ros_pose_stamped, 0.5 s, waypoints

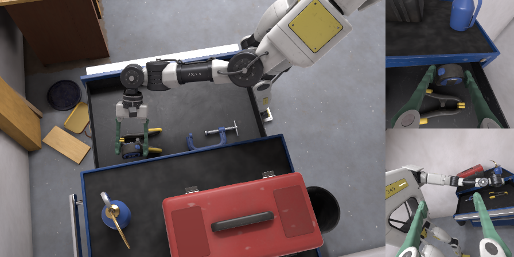R 476 -119 446, -32 94 -10, 91 27 -31, 124. L 720 493 97, 20 76 -62, 97 -26 0, 75. Camera 633 893 1256, -10 -35 -93, -98 20 3
right_pose: {position: {x: 0.4762, y: -0.1186, z: 0.4463}, orientation: {x: -0.522, y: -0.526, z: -0.302, w: 0.600}}
right_gripper: {position: 0.1240}
left_pose: {position: {x: 0.7199, y: 0.4926, z: 0.0972}, orientation: {x: -0.713, y: -0.548, z: -0.347, w: 0.265}}
left_gripper: {position: 0.0748}

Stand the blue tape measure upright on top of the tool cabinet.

right_pose: {position: {x: 0.4757, y: -0.1184, z: 0.4464}, orientation: {x: -0.522, y: -0.526, z: -0.302, w: 0.599}}
left_pose: {position: {x: 0.7032, y: 0.5219, z: 0.1830}, orientation: {x: -0.755, y: -0.487, z: -0.368, w: 0.237}}
left_gripper: {position: 0.0650}
